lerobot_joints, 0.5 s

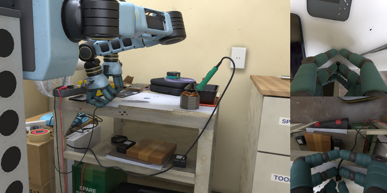R joints 92 34 -110 131 70 -88 15, 339 -119 606, 18 -21 -96, 11 98 -19, 0, tips 19 -4 110, 19 7 111, -19 7 109, -19 -9 109. L joints 93 -7 -100 80 -87 81 -7, 394 -122 646, 2 0 -100, -6 -100 0, 3, tips 19 10 131, 19 -10 131, -19 -10 131, -19 9 131. Torso joints 418. Base. Camera -526 -528 841, 94 27 -19, 28 -96 3
{"right_j1.pos": 91.9, "right_j2.pos": 33.6, "right_j3.pos": -110.1, "right_j4.pos": 131.2, "right_j5.pos": 69.6, "right_j6.pos": -88.4, "right_j7.pos": 15.3, "right_grip.pos": 0, "right_thumb_x.pos": 18.6, "right_thumb_y.pos": -4.1, "right_thumb_z.pos": 110.2, "right_index_x.pos": 18.6, "right_index_y.pos": 6.5, "right_index_z.pos": 110.7, "right_middle_x.pos": -18.6, "right_middle_y.pos": 7.3, "right_middle_z.pos": 108.8, "right_ring_x.pos": -18.6, "right_ring_y.pos": -9.1, "right_ring_z.pos": 109.0, "left_j1.pos": 92.7, "left_j2.pos": -6.5, "left_j3.pos": -99.5, "left_j4.pos": 80.1, "left_j5.pos": -86.8, "left_j6.pos": 80.5, "left_j7.pos": -7.4, "left_grip.pos": 3, "left_thumb_x.pos": 19.0, "left_thumb_y.pos": 9.5, "left_thumb_z.pos": 131.4, "left_index_x.pos": 18.6, "left_index_y.pos": -10.1, "left_index_z.pos": 130.8, "left_middle_x.pos": -18.6, "left_middle_y.pos": -9.8, "left_middle_z.pos": 130.9, "left_ring_x.pos": -18.6, "left_ring_y.pos": 8.6, "left_ring_z.pos": 130.7, "t1.pos": 418.1, "forward.pos": 0.0, "left.pos": 0.0, "turn_left.pos": 0.0}

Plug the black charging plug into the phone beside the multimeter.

{"right_j1.pos": 92.1, "right_j2.pos": 33.7, "right_j3.pos": -109.7, "right_j4.pos": 131.4, "right_j5.pos": 70.1, "right_j6.pos": -88.6, "right_j7.pos": 15.3, "right_grip.pos": 0, "right_thumb_x.pos": 18.6, "right_thumb_y.pos": 1.2, "right_thumb_z.pos": 106.3, "right_index_x.pos": 18.6, "right_index_y.pos": -2.5, "right_index_z.pos": 103.8, "right_middle_x.pos": -18.6, "right_middle_y.pos": 1.9, "right_middle_z.pos": 105.6, "right_ring_x.pos": -18.6, "right_ring_y.pos": -2.5, "right_ring_z.pos": 104.9, "left_j1.pos": 92.9, "left_j2.pos": -6.5, "left_j3.pos": -99.3, "left_j4.pos": 79.9, "left_j5.pos": -86.6, "left_j6.pos": 80.8, "left_j7.pos": -7.6, "left_grip.pos": 3, "left_thumb_x.pos": 19.0, "left_thumb_y.pos": 9.4, "left_thumb_z.pos": 131.4, "left_index_x.pos": 18.6, "left_index_y.pos": -10.2, "left_index_z.pos": 130.7, "left_middle_x.pos": -18.6, "left_middle_y.pos": -9.4, "left_middle_z.pos": 130.8, "left_ring_x.pos": -18.6, "left_ring_y.pos": 9.3, "left_ring_z.pos": 131.1, "t1.pos": 418.2, "forward.pos": 0.0, "left.pos": 0.1, "turn_left.pos": 0.0}
